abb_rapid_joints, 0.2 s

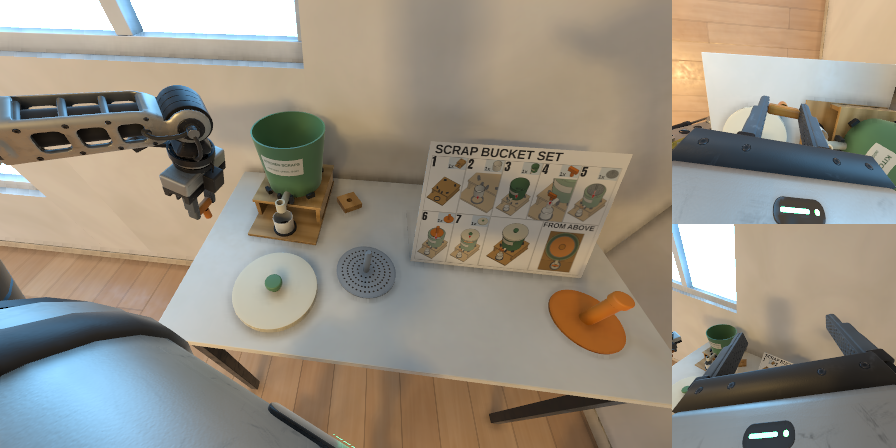R joints 82 54 -14 126 -100 77 7, 389 -180 683, 81 58 -7, 55 -72 43, 110. L joints 70 86 -81 117 -109 92 131, 334 450 204, -4 29 -95, 99 16 0, 41. Torso joints 469. Base. Head 26 49. Camera 110 34 580, 59 29 -75, 44 -90 0
T_ROB_R: MoveAbsJ [82.4,54.2,-14.4,126.1,-100.3,76.9,7.3], vmax, fine, tool0;
T_ROB_R: g_MoveTo 110.0;
T_ROB_L: MoveAbsJ [69.9,86.0,-80.9,116.5,-109.5,91.9,130.9], vmax, fine, tool0;
T_ROB_L: g_MoveTo 40.9;
Set_torso [469.2];
Set_base [0.0,0.0,0.0];
Set_head [25.9,48.7];

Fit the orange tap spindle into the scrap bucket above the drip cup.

T_ROB_L: MoveAbsJ [70.0,85.1,-80.6,116.3,-110.1,91.7,128.0], vmax, fine, tool0;
T_ROB_L: g_MoveTo 32.7;
Set_head [25.7,48.7];
